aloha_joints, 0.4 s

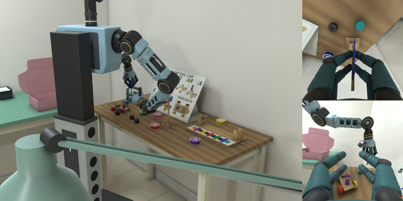R joints 24 42 -87 87 -145 -53 -98, 372 -16 165, 43 87 24, 87 -47 14, 28, tips 18 -22 131, 19 22 131, -19 23 131, -19 -22 131. L joints 50 22 -60 73 -144 75 141, 603 141 132, 35 4 -94, -14 99 -1, 0, tips 19 8 130, 19 -6 131, -19 -7 130, -19 5 130. Torso joints 794. Base. Camera -1201 -1148 719, 81 51 -30, 53 -85 0
[0.867, 0.385, -1.052, 1.269, -2.513, 1.309, 2.465, 0.00, 0.019, 0.008, 0.130, 0.019, -0.006, 0.131, -0.019, -0.007, 0.130, -0.019, 0.005, 0.130, 0.424, 0.737, -1.515, 1.512, -2.535, -0.926, -1.718, 0.25, 0.018, -0.022, 0.131, 0.019, 0.022, 0.131, -0.019, 0.023, 0.131, -0.019, -0.022, 0.131, 0.794, 0.000, 0.000, 0.000]

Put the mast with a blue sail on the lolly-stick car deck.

[0.655, 0.636, -1.074, 1.865, -2.584, 1.458, 2.686, 0.00, 0.019, -0.006, 0.123, 0.019, 0.018, 0.116, -0.019, 0.014, 0.118, -0.019, -0.016, 0.118, 0.424, 0.736, -1.515, 1.511, -2.534, -0.925, -1.718, 0.25, 0.018, -0.022, 0.131, 0.019, 0.022, 0.131, -0.019, 0.022, 0.131, -0.019, -0.022, 0.131, 0.794, 0.000, 0.000, 0.000]
